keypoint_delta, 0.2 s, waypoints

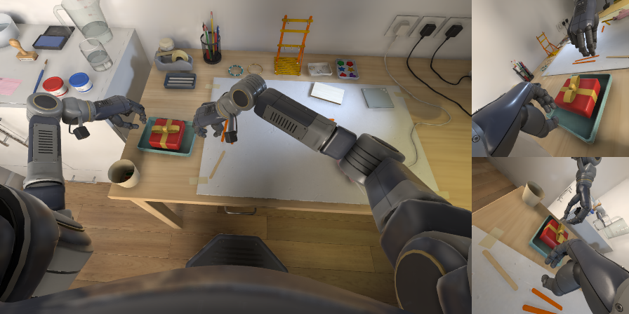R -81 582 385, 2 99 11, -99 1 14, 21, tips 16 31 123, 23 67 125, 6 67 124, -10 40 65, -21 39 59. L -323 586 428, 27 96 10, -71 27 -65, 13, tips 16 -34 123, 23 -62 124, 6 -62 124, -10 -40 65, -21 -39 59. Camera 653, 0 89 46, 100 0 0

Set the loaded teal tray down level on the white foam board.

R497502499476501510495497506t500503499i500495499m500496500r500500500l500500500 L496501498494503505512497504t500505501i500497501m500498501r500500501l500500501
